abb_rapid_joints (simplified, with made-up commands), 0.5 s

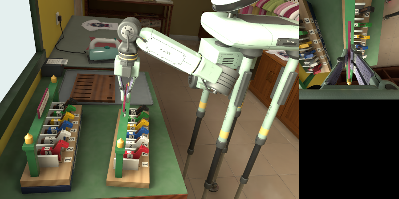R joints -81 112 68 90 66 111 83, 637 245 1067, 0 0 -100, -98 20 0, 5. Torso joints 602. Base. Camera 756 1027 1524, -23 -83 -50, -97 20 10
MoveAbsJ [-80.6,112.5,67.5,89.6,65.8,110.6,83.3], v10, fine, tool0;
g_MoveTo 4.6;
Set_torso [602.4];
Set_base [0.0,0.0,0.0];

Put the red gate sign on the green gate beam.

MoveAbsJ [-81.4,111.2,68.3,91.2,67.0,109.4,83.3], v30, fine, tool0;
g_MoveTo 0.0;
Set_base [-0.1,0.0,0.0];
